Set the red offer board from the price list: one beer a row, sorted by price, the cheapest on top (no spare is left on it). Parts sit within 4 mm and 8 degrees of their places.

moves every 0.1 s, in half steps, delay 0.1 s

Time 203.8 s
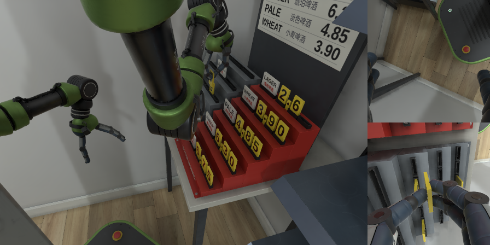C538 R532583426489599505404491473000t500491645i512508646m488508647e500570348 L432644395544589487418535454126t500575645i512426647m488426647e379571337

R586444402500500497500
R584446401501502493500
R584446401501502487500
R583446400502502486500
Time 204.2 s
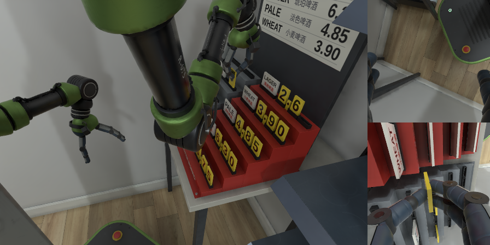C538 R546574410491599506404493473000t500492645i512508646m488508647e505571342 L432644395544589487418535454126t500575645i512426647m488426647e379571337

R581444401502500483500
R581444401502500486500
R584444401501500487500
R586446402
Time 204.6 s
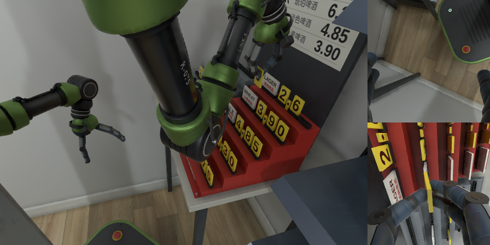C538 R561564394499600508404502473000t500492645i512508646m488508647e509572337 L432644395544589487418535454126t500575645i512426647m488426647e379571337

R586446402500502497500
R584450401499500504500
R586460402498500509500
R578500411495498517500
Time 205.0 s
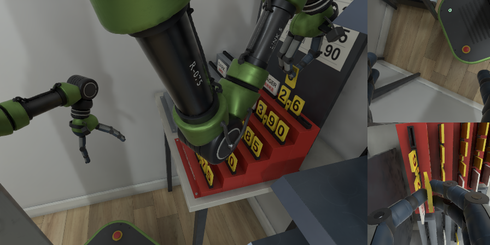C538 R576556378500600508404502474000t500492645i512508646m488508647e518570335 L432644395544589487418535454126t500575645i512426647m488426647e379571337

R566542425493498523500
R541576451494498519500
R520588475496500510500
R504580493
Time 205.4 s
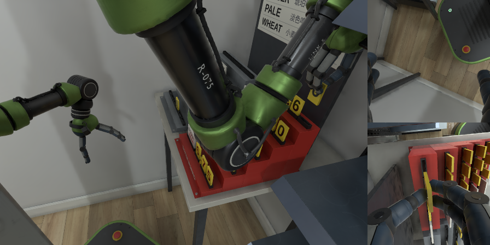C538 R586565366488599504404490473000t500492645i512508646m488508647e525570329 L432644395544589488418535454126t500575645i512426647m488426647e379571337

R496562499
R496538499
hold
hold
